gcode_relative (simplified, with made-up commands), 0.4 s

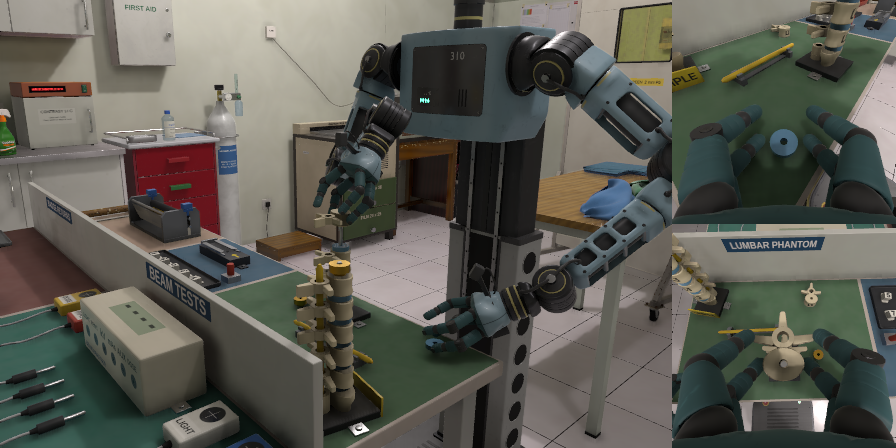R 406 -16 232, 64 0 -77, 0 -100 0, 60, tips 19 -38 131, 19 38 131, -19 28 132, -19 -29 132. L 348 196 33, 58 -69 -43, -76 -65 1, 45, tips 19 31 131, 19 -31 131, -19 -30 131, -19 30 131. Base. Camera 1064 781 484, -61 -74 -26, -77 64 0

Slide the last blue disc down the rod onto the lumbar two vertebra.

T1 G91 G1 X0.5 Y-0.3 Z-32.7 A0.0 B0.0 C0.0 S60.1
T2 G91 G1 X1.2 Y-1.1 Z-6.6 A0.0 B0.0 C0.0 S44.9
